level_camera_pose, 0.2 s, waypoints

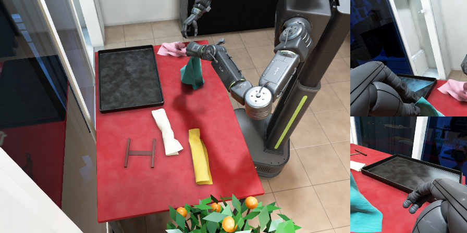R 95 1019 1306, 12 82 -56, -94 -9 -32, 40, tips 12 13 104, 20 65 105, 6 65 105, -8 34 55, -18 33 50. L 93 900 1037, -2 86 52, 85 29 -45, 0, tips 11 -31 106, 20 -39 104, 7 -40 106, -9 -36 47, -18 -35 43. Base. Camera 1161, 1 81 59, 100 -1 0
R524755577512582444406491468040t500500500i500500500m500500500r500500500l500500500 L523725509498586552585529455000t500500500i500500500m500500500r500500500l500500500 B500500500

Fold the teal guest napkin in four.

L521715507496582557581537453000t503482493i498505498m498508496
